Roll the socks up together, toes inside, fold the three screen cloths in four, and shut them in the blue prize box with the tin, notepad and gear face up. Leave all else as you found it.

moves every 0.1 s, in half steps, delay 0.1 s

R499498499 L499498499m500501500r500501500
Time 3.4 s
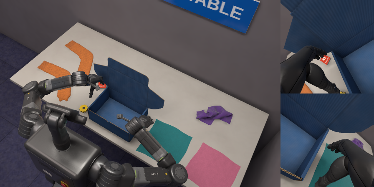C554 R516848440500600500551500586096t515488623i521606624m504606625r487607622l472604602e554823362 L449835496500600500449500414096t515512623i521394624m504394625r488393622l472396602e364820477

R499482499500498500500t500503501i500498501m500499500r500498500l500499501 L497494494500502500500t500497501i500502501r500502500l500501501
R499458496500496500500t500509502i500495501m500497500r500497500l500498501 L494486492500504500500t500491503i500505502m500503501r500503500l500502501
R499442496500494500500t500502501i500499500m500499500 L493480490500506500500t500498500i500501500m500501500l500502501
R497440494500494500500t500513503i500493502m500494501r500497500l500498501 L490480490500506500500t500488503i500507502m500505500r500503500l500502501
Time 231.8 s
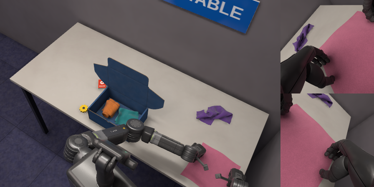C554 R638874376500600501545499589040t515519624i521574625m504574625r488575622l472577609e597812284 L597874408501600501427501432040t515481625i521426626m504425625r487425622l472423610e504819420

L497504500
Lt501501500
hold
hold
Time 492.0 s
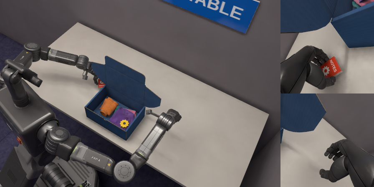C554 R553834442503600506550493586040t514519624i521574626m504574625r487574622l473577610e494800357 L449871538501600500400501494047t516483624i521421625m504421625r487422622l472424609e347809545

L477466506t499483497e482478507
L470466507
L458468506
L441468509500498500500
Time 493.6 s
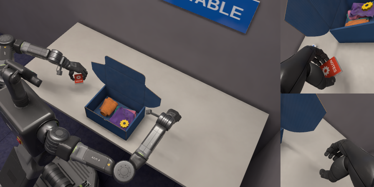C554 R553834442503600506550493586040t514519624i521574626m504574625r487574622l473577610e494800357 L415845522501600500402501481047t515483624i520421625m504421625r487422622l472424609e316796544

L506476458499488501500
L520480458500486500500
L538480450500486500500
L551482443501484501500
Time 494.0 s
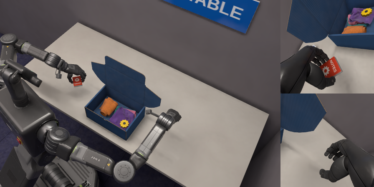C554 R553834442503600506550493586040t514519624i521574626m504574625r487574622l473577610e494800357 L418841513501600500404500472047t515483624i520421625m504421625r487422622l472424609e328797547

L564482439501484501500e632500507
L571484438500484500500e636498497
L573488441500484500500e633500486
L571494443500484500500e627502474
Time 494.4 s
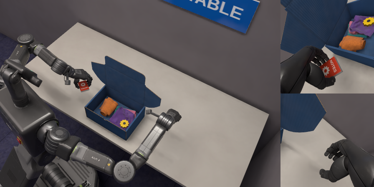C554 R553834442503600506550493586040t514519624i521574626m504574625r487574622l473577610e494800357 L431837501500600500408500461047t515483624i520421625m504421625r487422622l472424609e355797546

L572496450500482500500t499483497i501510499m501504500r501504499e617502467
L573498455500480500500e610500460
L575502456501480499500
L576504457501480499500
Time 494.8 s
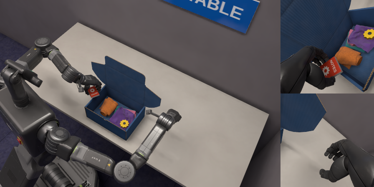C554 R553834442503600506550493586040t514519624i521574626m504574625r487574622l473577610e494800357 L447837491499600500414499449047t515483624i522421625m504421626r488422622l472424609e378797539

L578504459500478497500
L578506462499478499500
L572508467500478500500
L565510472501478499500e562498441
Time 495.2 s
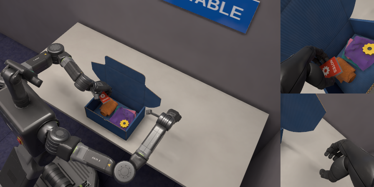C554 R553834442503600506550493586040t514519624i521574626m504574625r487574622l473577610e494800357 L464839483499600500423499437047t514483624i522421625m504421626r488421622l472424609e395799526

L557514474501482499500e552498445
L554518477500486497500e545488452
L548526480499488499500e540488455
L547532484501486499500e535496453
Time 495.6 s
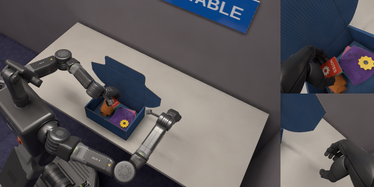C554 R553834442503600506550493586040t514519624i521574626m504574625r487574622l473577610e494800357 L476843478499600500431500427047t514483624i522421625m504421626r488421622l472424609e405797516

L541538487501486499500
L535540490500488497500t501483497r500503499
L520524494e514526472
L506508497
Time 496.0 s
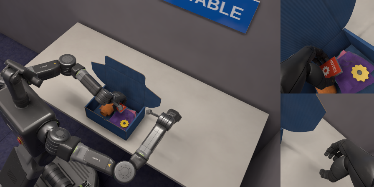C554 R553834442503600506550493586040t514519624i521574626m504574625r487574622l473577610e494799357 L485851475500600500438500422047t515483624i522421625m504421626r488421621l472424609e410801508

L497498500500500500500
hold
hold
L504514501500496500500
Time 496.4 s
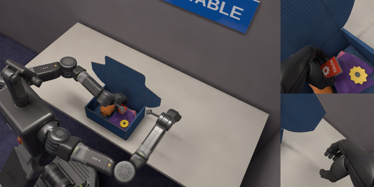C554 R553834442503600506550493586040t514519624i521574626m504574625r487574622l473577610e494799357 L485851475500600500438500421047t515483624i522421625m504421626r488422621l472424609e410801508

L511532503500492500500
L513540504501490499500
L513534504500490497500
L507530504499490499500
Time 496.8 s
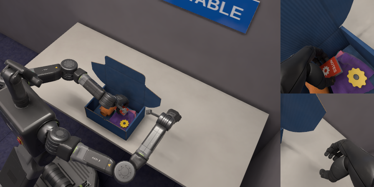C554 R553834442503600506550493586040t514519624i521574626m504574625r487574622l473577610e494799357 L488858476500600500443500418047t515483624i522421625m504421626r488422621l472424609e411805504

L506528503500490500500
L503524503t502483498m499505499
L501520501
L499518501
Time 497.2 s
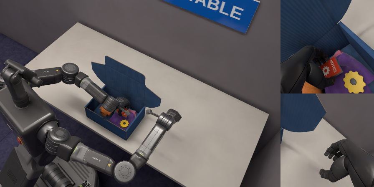C554 R553834442503600506550493586040t514519624i521574626m504574625r487574622l473577610e494799357 L490864477500600500447500415047t515483624i522421625m504421626r488422621l472424609e412808502

L497516500
L499512501
L499510501
hold
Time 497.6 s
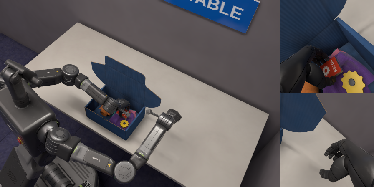C554 R553834442503600506550493586040t514519624i521574626m504574625r487574622l473577610e494799357 L490867477500600500447500415047t516483625i522421625m503421626r488422621l472424609e411810501

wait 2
Lt500487498i499508499m500503499r500501500
L496498499t500496500i500503500m500501500
Lt500501500i500499500m500499500r500499500l500499500
L497498497t500501500i500499500m500499500r500498500l500498500
